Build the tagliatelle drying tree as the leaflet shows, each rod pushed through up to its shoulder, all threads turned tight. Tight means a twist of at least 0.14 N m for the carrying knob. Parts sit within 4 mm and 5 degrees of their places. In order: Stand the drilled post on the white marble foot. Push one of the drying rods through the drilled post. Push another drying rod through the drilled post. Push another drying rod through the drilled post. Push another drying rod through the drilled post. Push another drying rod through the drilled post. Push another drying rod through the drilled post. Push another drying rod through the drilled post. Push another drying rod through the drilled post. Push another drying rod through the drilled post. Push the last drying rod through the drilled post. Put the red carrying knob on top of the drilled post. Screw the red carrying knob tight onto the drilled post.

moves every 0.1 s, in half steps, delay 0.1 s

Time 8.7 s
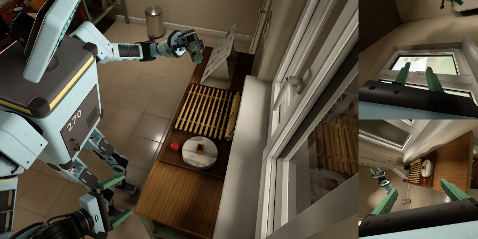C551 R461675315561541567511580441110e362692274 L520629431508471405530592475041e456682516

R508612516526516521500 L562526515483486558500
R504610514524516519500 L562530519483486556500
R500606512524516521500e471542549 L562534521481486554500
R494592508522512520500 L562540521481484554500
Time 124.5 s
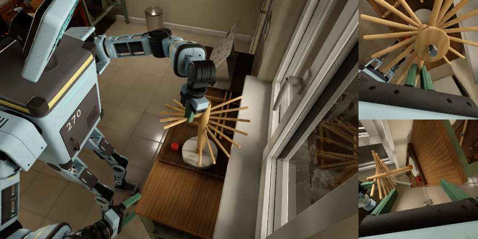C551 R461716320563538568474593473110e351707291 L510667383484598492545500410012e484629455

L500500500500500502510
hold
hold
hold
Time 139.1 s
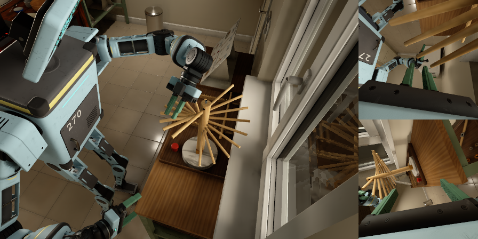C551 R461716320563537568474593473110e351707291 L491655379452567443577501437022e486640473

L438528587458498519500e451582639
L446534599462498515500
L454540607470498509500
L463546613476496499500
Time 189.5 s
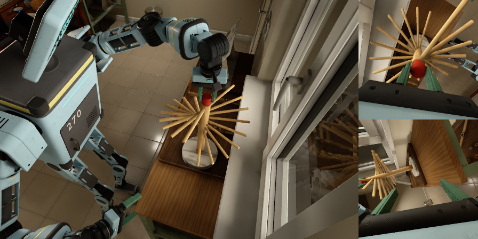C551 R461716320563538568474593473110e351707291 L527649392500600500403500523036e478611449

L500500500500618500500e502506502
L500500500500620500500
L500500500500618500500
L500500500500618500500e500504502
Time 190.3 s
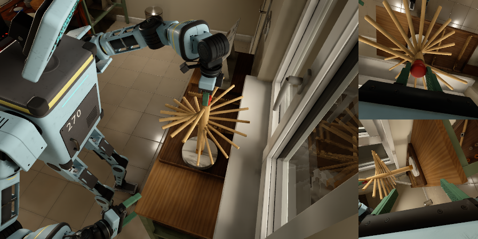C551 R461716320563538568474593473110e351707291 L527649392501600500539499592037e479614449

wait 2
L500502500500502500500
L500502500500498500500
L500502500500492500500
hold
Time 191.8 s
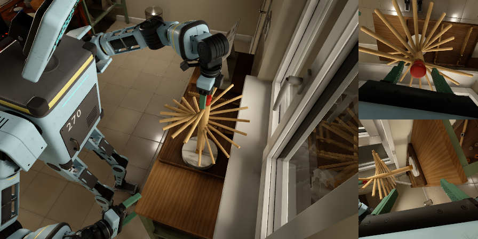C551 R461716320563538568474593473110e351707291 L527649392501600500545499590070e479615449

L498462502490500484500
L494456504485500476500
L488458510481500468500
L482468514481500466500
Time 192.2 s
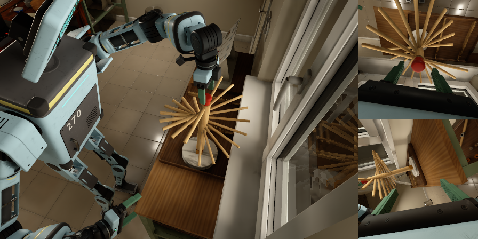C551 R461716320563537568474593473110e351707291 L526642392513599494545500590070e479610458

L474478515479500466500e490488596
L468484517479500466500
L462490521481502468500
L455492525481502468500
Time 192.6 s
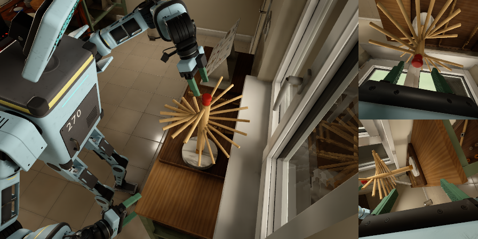C551 R461716320563537568474593473110e351707291 L521637395538590479545502589070e476608478

L453494527481500468500
L451494527481500470500
L455496523485502476500
L464496519488502480500
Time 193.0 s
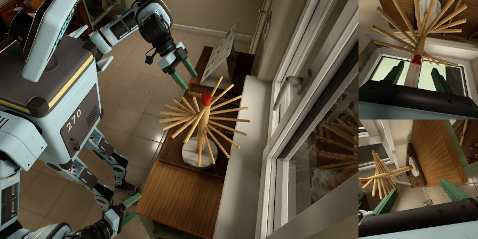C551 R461716320563537568474593473110e351707291 L511635401559574466546504589070e472610495

L476498513492500488500e485500528
L486500510496500494500
L494500504
hold
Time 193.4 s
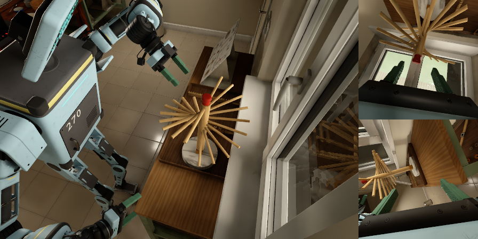C551 R461716320563537568474593473110e351707291 L504634404566564461547505588070e469610502

hold
L500500500
hold
hold
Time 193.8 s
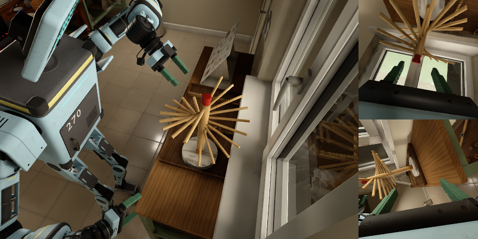C551 R461716320563538568474593473110e351707291 L504634404566564461547505588070e469611503

hold
hold
hold
hold
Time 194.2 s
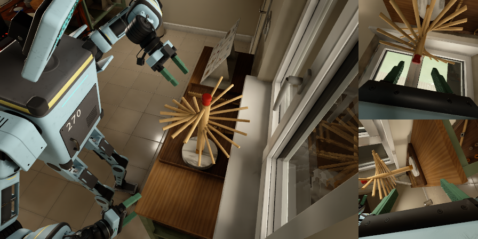C551 R461716320563538568474593473110e351707291 L504634404566564461547505588070e469611503

hold
hold
hold
hold
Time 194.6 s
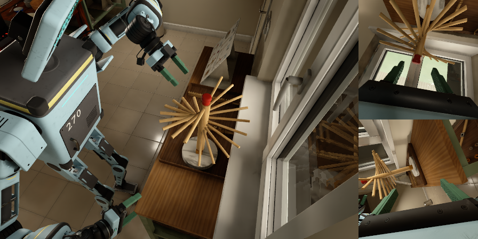C551 R461716320563538568474593473110e351707291 L504634404566564461547505588070e469611503

done
